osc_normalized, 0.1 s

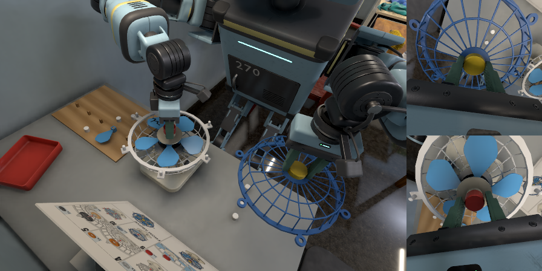R 471 -109 193, 1 0 -100, 77 64 0, 42. L 448 222 271, 0 -1 -100, 24 -97 1, 38. Base. Camera 789 164 644, -59 -31 -75, -55 83 10

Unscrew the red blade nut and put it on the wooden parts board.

[0.000, 0.000, 0.000, 0.000, 0.000, 0.000, 0.97, 0.000, 0.000, 0.000, 0.000, 0.000, 0.000, 1.00, 0.000, 0.000, 0.000]
